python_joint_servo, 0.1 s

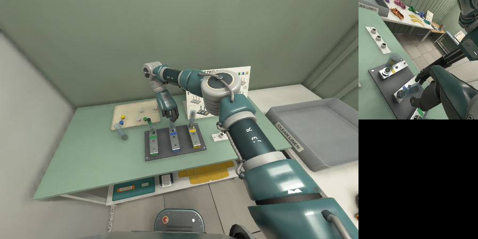R joints 93 -7 -107 45 -65 115 16, 539 51 1019, -1 1 -100, -82 -57 1, 40, tips 15 19 124, 23 75 125, 6 74 126, -10 40 66, -21 39 60. Torso joints 759. Base. Camera 132 1 1476, 64 1 -77, 2 -100 0
arm.servo_j([1.616, -0.114, -1.870, 0.784, -1.136, 2.013, 0.279])
arm.gripper.move(0.040)
arm.move_thumb(0.015, 0.019, 0.124)
arm.move_index(0.023, 0.075, 0.125)
arm.move_middle(0.006, 0.074, 0.126)
arm.move_ring(-0.010, 0.040, 0.066)
arm.move_little(-0.021, 0.039, 0.060)
torso.move(0.759)
base.move(0.000, 0.000, 0.000)

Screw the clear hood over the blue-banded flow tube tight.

arm.servo_j([1.659, -0.108, -1.900, 0.967, -1.333, 1.995, -0.054])
arm.move_middle(0.006, 0.074, 0.125)
